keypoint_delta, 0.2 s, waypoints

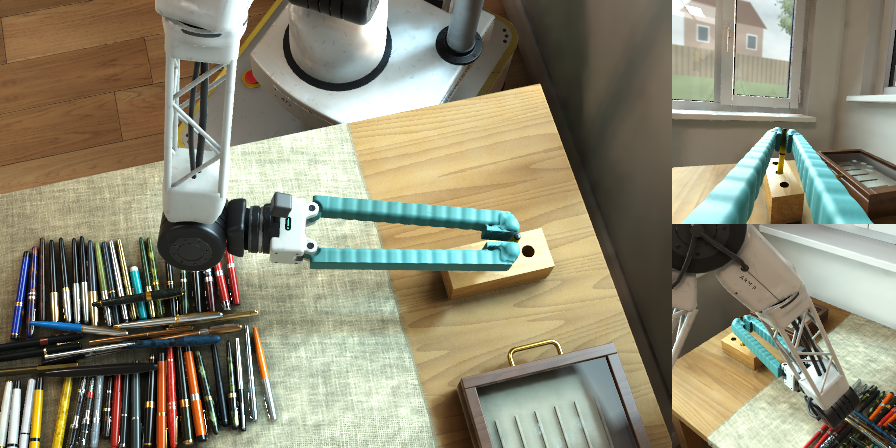R 231 1225 488, 100 5 -3, -3 6 -100, 9. Camera 2110, 1 92 39, 100 -1 0

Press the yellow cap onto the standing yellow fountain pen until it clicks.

R498506501501495513500495486
